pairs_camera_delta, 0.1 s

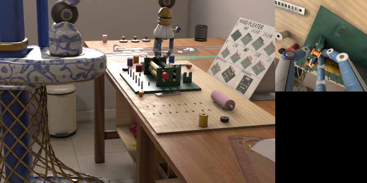R 104 -151 2020, -8 93 36, 21 36 -91, 18, tips 0 -31 149, 8 4 147, -8 4 146. Base. Camera 1338, 2 -96 -29

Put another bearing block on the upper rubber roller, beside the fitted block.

position x=+0 y=+0 z=+0 rotation rx=+0.0 ry=+0.0 rz=-0.1 grip=+4 thumb thumb_x=+0 thumb_y=-4 thumb_z=+0 index index_x=+2 index_y=+1 index_z=+0 middle middle_x=-2 middle_y=+1 middle_z=+0 | base forward=+0 left=+0 turn_left=+0.0
